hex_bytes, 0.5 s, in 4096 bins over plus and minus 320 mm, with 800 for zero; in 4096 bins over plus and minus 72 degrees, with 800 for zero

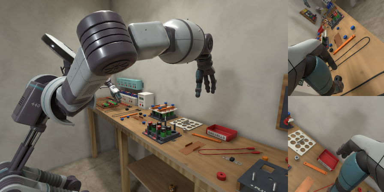R 304 152 787, 0 100 0, 70 0 72, 119, tips 21 -14 152, 30 130 154, 6 130 155. L -268 368 1533, 29 96 6, -63 14 77, 22, tips 22 -29 153, 23 -87 154, 9 -54 92. Base. Camera 464, -1 20 98, 100 3 0

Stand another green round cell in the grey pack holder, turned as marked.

8008008008008008000008008008008008008008008008007A0B5C7DF81D6B382ED15800800800800800800800800800800800800
